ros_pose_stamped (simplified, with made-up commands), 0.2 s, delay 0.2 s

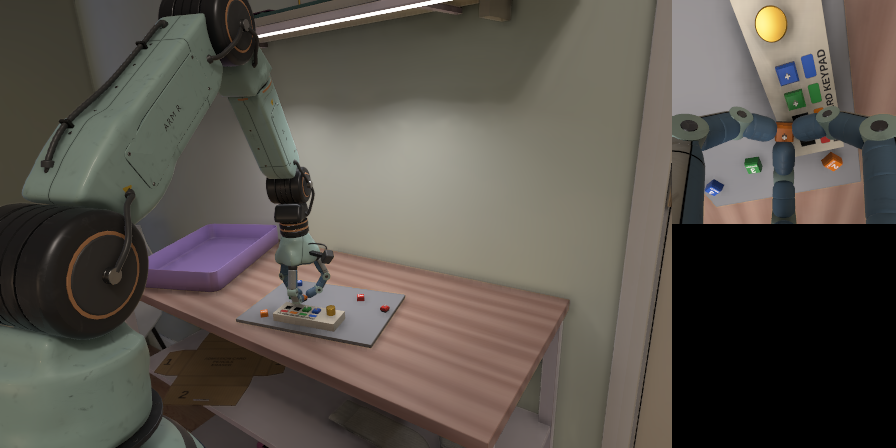R 462 154 46, 1 -1 -100, -81 58 -1, 13, tips 0 -15 133, 14 8 133, -11 6 132. Base. Camera -174 -452 476, 75 59 -29, 60 -80 -7
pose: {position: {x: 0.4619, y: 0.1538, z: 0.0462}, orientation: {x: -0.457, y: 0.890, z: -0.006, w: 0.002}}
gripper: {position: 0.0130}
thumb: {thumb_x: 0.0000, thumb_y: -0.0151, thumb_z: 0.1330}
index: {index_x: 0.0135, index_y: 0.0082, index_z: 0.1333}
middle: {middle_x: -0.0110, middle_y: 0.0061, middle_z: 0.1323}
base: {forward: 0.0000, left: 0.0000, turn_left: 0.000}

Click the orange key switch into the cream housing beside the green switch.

pose: {position: {x: 0.4473, y: 0.1576, z: 0.0418}, orientation: {x: -0.593, y: 0.805, z: -0.005, w: -0.001}}
gripper: {position: 0.0000}
thumb: {thumb_x: 0.0000, thumb_y: -0.0112, thumb_z: 0.1308}
index: {index_x: 0.0076, index_y: 0.0041, index_z: 0.1293}
middle: {middle_x: -0.0078, middle_y: 0.0044, middle_z: 0.1314}
